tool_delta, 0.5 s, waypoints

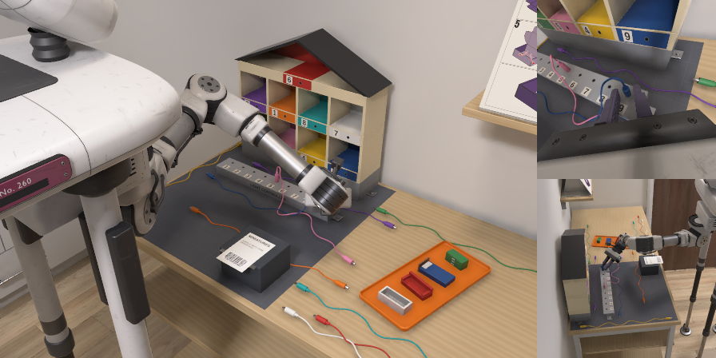R 138 817 1197, 6 58 81, 100 0 -8, 24. Base. Camera 865, -1 53 85, 100 2 0

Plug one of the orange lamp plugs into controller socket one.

R507496468495494503501
